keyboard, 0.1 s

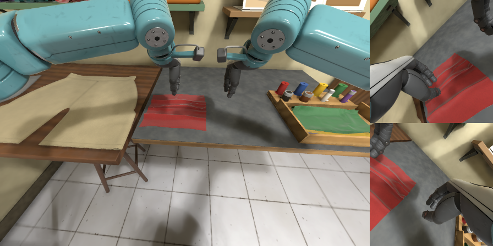R 149 232 373, 0 100 0, 6 0 100, 16, tips 15 31 124, 21 63 125, 4 62 125. L -35 232 385, 0 100 0, -6 0 -100, 16, tips 15 -31 124, 21 -63 125, 4 -63 126. Base. Head 4 46. Camera 352, 0 72 69, 100 0 0

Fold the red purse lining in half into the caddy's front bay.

R> x1 L> x1 B 0 18 0.0
